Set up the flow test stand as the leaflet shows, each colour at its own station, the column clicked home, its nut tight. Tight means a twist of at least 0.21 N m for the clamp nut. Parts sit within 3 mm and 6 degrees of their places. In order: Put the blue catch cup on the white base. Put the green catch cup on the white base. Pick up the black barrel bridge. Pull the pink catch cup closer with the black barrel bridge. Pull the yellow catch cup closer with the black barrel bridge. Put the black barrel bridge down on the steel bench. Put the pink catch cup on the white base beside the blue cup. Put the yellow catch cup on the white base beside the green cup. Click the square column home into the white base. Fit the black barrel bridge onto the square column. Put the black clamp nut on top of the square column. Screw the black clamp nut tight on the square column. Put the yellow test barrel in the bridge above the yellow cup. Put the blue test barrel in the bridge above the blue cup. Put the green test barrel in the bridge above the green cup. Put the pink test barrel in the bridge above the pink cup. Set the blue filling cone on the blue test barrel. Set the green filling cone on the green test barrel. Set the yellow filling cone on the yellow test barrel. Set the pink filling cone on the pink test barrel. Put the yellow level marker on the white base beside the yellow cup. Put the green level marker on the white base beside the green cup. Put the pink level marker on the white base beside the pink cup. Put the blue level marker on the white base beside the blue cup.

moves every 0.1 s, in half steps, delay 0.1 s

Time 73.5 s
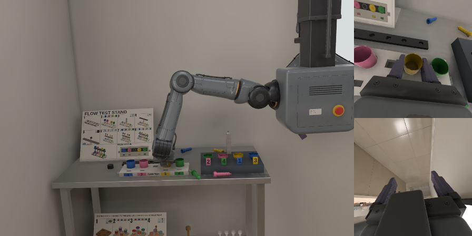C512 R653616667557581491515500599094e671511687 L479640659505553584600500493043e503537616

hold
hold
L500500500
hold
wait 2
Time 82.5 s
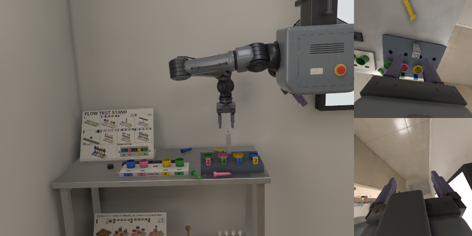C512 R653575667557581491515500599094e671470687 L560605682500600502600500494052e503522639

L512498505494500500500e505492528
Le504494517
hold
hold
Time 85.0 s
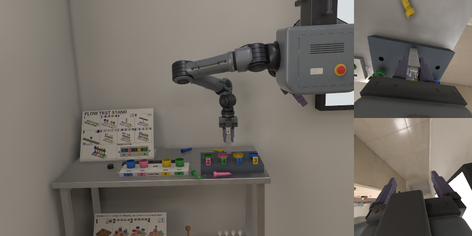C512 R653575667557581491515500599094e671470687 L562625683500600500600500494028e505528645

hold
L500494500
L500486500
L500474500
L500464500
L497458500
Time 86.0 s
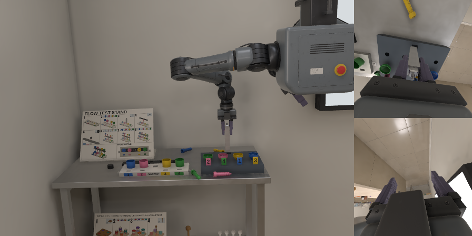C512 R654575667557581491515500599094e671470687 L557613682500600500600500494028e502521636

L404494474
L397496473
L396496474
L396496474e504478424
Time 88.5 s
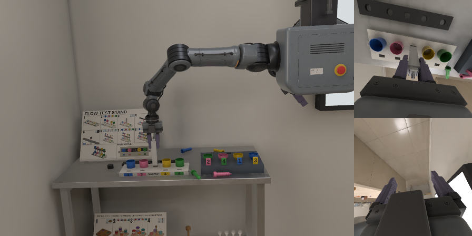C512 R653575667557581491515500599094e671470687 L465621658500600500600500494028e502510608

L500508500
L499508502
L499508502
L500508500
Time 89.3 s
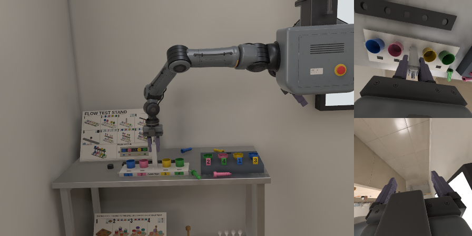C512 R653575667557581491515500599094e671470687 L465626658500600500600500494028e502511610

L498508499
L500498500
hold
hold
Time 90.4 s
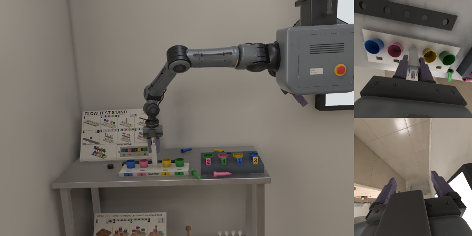C512 R653575667557581491515500599094e671470687 L465626658501600500600499494028e502511611

L500512500
L501514498
hold
hold
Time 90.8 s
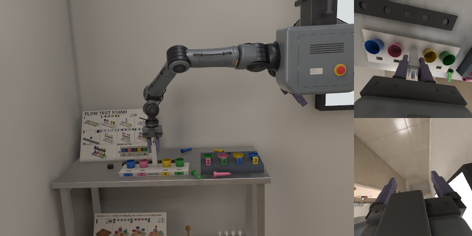C512 R653575667557581491515500599094e671470687 L465627658500600500600500494028e502511611

hold
L500508500
L500504500
L500500500
L500496500
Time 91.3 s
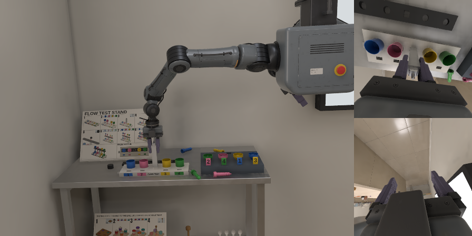C512 R653575667557581491515500599094e671470687 L465627658500600500600500494028e502511611

hold
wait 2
L500500500
L500506500500500500512
L500508500
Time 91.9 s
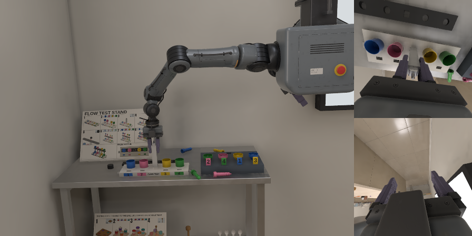C512 R653575667557581491515500599094e671470687 L465627658500600500600500494028e502511611

hold
hold
hold
hold
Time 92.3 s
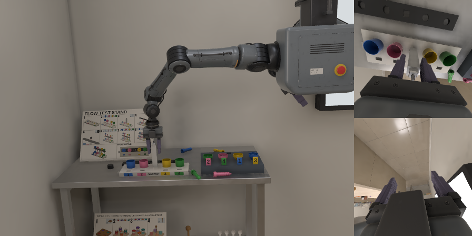C512 R653575667557581491515500599094e671470687 L465628658500600500600500494040e502512612

hold
hold
L500490500
L500478500
L500460500
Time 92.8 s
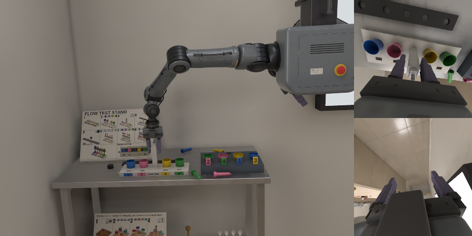C512 R653575667557581491515500599094e671470687 L465626658500600500600500494040e502511610

L500446500
L499444502500498500500
L497450503500494500530
L498468509498484499500
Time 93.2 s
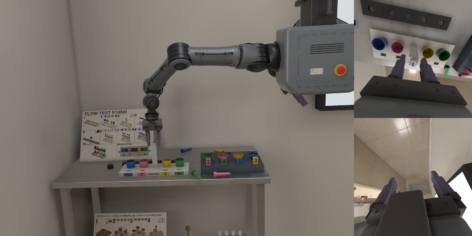C512 R653575667557581491515500599094e671470687 L465615658500600501600500495040e503507606

L497490513498476499500
L496508520500470500500
L495518522500464500500
L493524523500462500500
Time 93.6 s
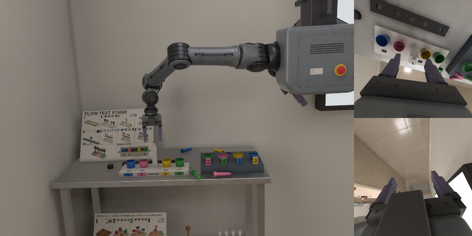C512 R653575667557581491515500599094e671470687 L464613661500600500599500515070e502509609

L492524522500462500500
L493522520499462502500
L493522520499464502500
L493522523500464500500
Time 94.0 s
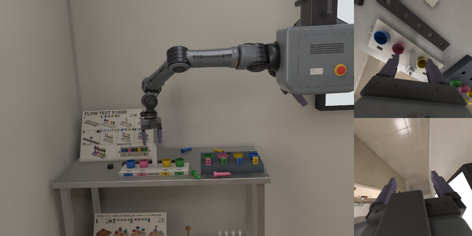C512 R653575667557581491515500599094e671470687 L462619666500600500590500543070e501513616

L493522523502462501500
L495524522502462501500
L493524520500464500500
L493522520500464500500
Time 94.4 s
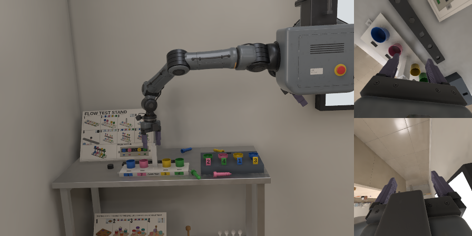C512 R653575667557581491515500599094e671470687 L461623670500600500577500564070e501515620

L492522522500462500500
L493522520500462500500
L493522523500464500500
L493526523499464502500
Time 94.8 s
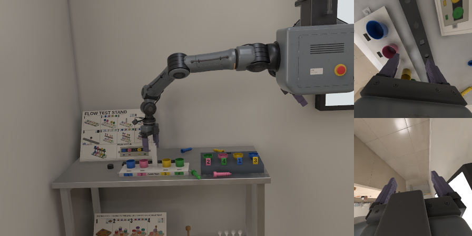C512 R653575667557581491515500599094e671470687 L459629675500600500552500585070e501521629

L495528522499462502500
L495532522500462500500
L492534522502464501500
L493532520502466501500
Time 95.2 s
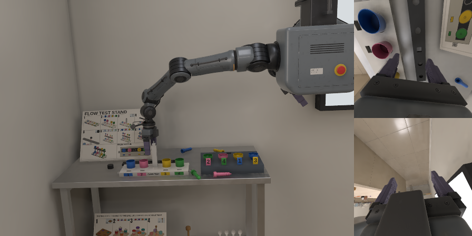C512 R653575667557581491515500599094e671470687 L458635680500600500526500597070e503527637

L496530520500468500500e514522536
L495522515500476500500
L497514510500484500500
L496508502499492502500
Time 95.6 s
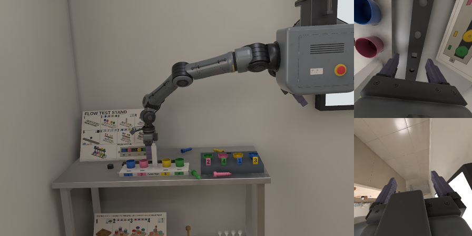C512 R653575667557581491515500599094e671470687 L457641684500600500505500600070e505531644

hold
hold
L500498500
L500500500
L500510500
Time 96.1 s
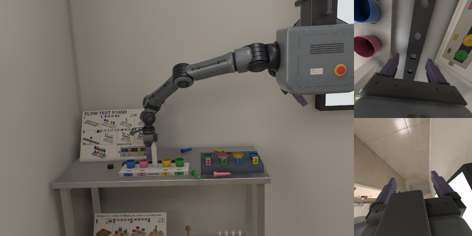C512 R653575667557581491515500599094e671470687 L456641684500600499503501600070e505531644

L501522498
L503530500
L502534501
L502528501
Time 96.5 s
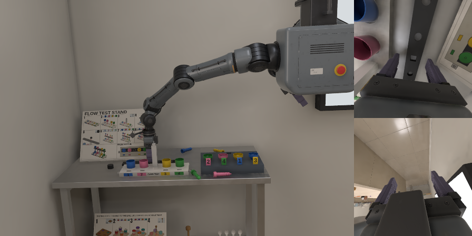C512 R653575667557581491515500599094e671470687 L457647684500600499503501600070e507536647

L500520500
hold
hold
hold
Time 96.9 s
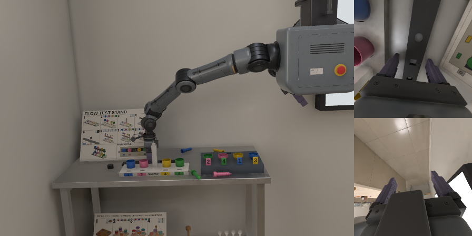C512 R653575667557581491515500599094e671470687 L457650684500600499503501600070e508538648

L500500500501500498460
L500500500501500498460
L500500500500500500460
L500500500
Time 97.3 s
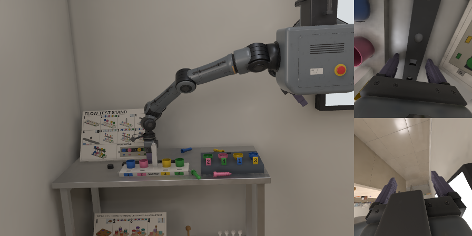C512 R653575667557581491515500599094e671470687 L457650684500600500503500600062e508538648

L500500500500500500460
L498500499500500500460
L498500499500500500490
L500500500500500500490
L500500500500500500490
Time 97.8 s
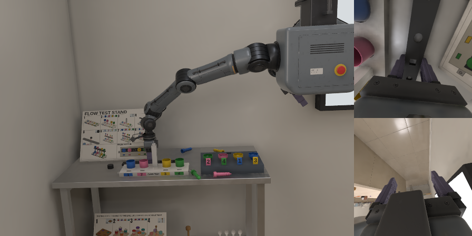C512 R653575667557581491515500599094e671470687 L457650684500600500503500600042e508538648

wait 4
L500494500
L500484500
L500466497
L502450491
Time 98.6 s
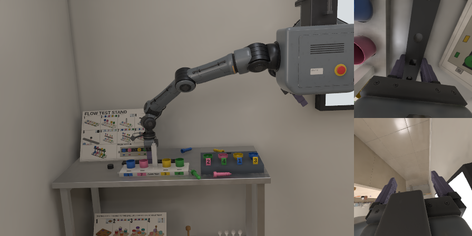C512 R654575667557581491515500599094e671470687 L457647684500600500503500600042e507535646

L503430481
L508412472
L509402465
L511398462
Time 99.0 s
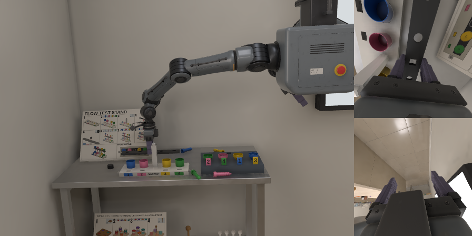C512 R653575667557581491515500599094e671470687 L458631680500600500503500600042e503525635

L514402456498502499500
L516412448
L520436436501502498500e506466416
L523462427501502498500
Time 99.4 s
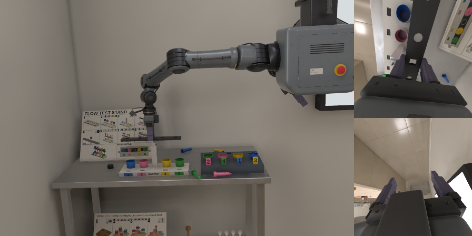C512 R653575667557581491515500599094e671470687 L462610667499600500505500600042e501511612

L521488439
L514500459
L506502481
hold
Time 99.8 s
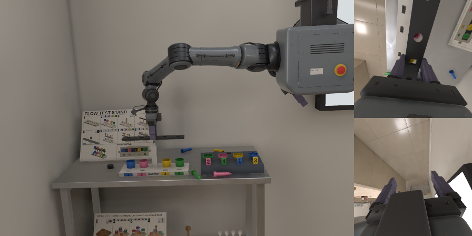C512 R653575667557581491515500599094e671470687 L465609657500600500505500600042e503508603

hold
hold
hold
L499504502
L499508502498502499500
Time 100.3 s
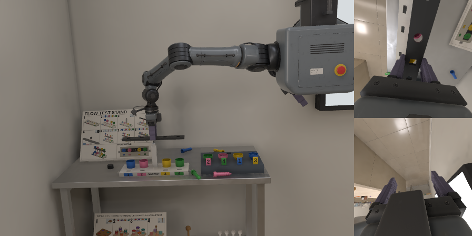C512 R653575667557581491515500599094e671470687 L465609657500600500505500600042e503508603

L499508502
L500508500500500500500
L500510500
L500510500
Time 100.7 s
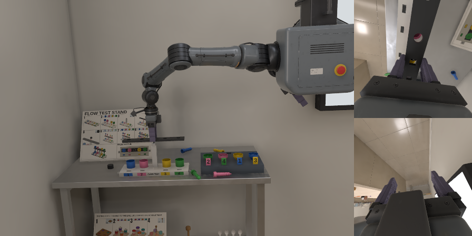C512 R653575667557581491515500599094e671470687 L465611658500600500506500600042e503509604

L500508500
L500508500
L500508500
L500508500
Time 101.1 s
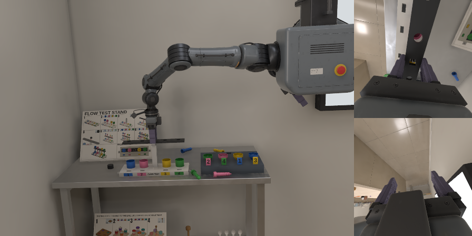C512 R653575667557581491515500599094e671470687 L465614658501600500506500600042e503509605

L500510500
L500510500
L500508500
L500506500
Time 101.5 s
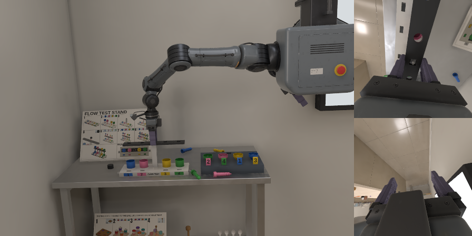C512 R653575667557581491515500599094e671470687 L465616658501600500506500600042e502510606

L500504500
hold
hold
L500502500500500500517
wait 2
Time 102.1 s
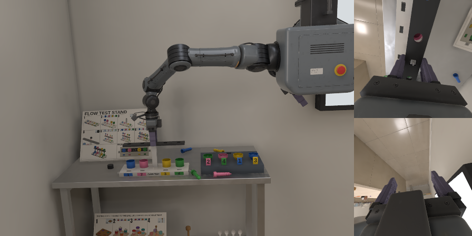C512 R653575667557581491515500599094e671470687 L465616658500600500506500600042e502510606

hold
hold
hold
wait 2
L500490500
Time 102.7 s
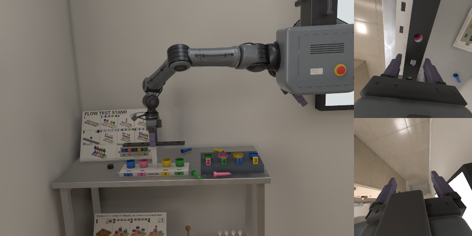C512 R653575667557581491515500599094e671470687 L465617658500600500506500600059e502510606

L499478502
L496466502500500503500
L489460504500498506500
L475466508501492511500
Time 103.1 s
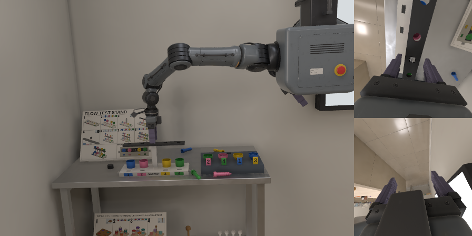C512 R653575667557581491515500599094e671470687 L464611658499600500505500600059e503509605

L459480515502490520500e500506497
L450492518499488526500
L448500518498486527500
L457502516499488523500
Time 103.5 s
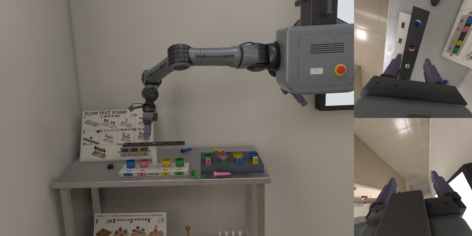C512 R653575667557581491515500599094e671470687 L454607662481598499496501600059e503509606

L474502509500494516500
L487502502
hold
hold
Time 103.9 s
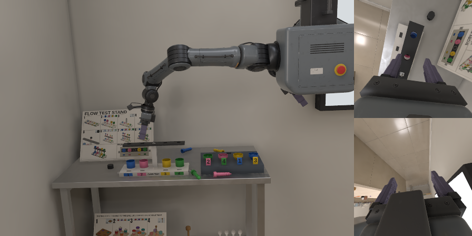C512 R653575667557581491515500599094e671470687 L450608663475597498493500600059e502510607

L500500500500498500500
hold
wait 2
R500502500 L500498500
R500508500e500508500 Le501506496
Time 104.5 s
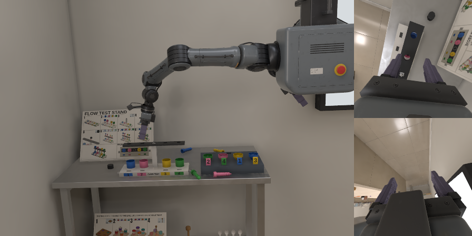C512 R653575667557581491515500599094e671470688 L450608663475597498492500600059e502510607

R500512500e501514498 Le501512493
R500516500e501518498 Le501516493
R500520500e500520500 Le501518493
R500526500e500526500 Le502522491
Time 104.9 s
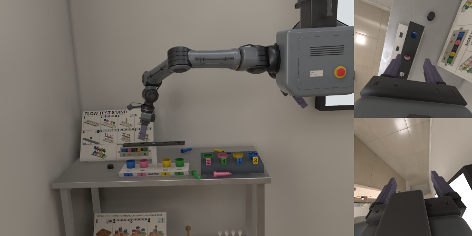C512 R653579667557581491515500599094e671474687 L450607663475597498492500600059e503513606

R500530500e500530500 Le502526491
R500532500e500534500 Le502530491
R500536500e500536500 Le502532491
R500540500e500538500 Le502534491
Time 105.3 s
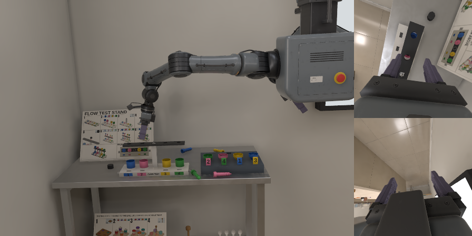C512 R653586667557581491515500599094e671481688 L450607663475597498492500600059e503519604

R500540500e500540500 Le502532494
R500542500e500542500 Le502534494
R500542500e500542500 Le502538494
R500542500e500542500 Le501538496
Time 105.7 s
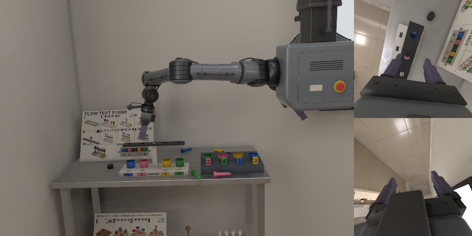C512 R653595667557581491515500599094e670490688 L450607663475597498492500600059e503527603

R500544500e500542500 L500500500500500500500e501538498
R500542500e500542500 Le501532498
R500540500e500542500 Le502520501
R500538500e502540501 Le503510503
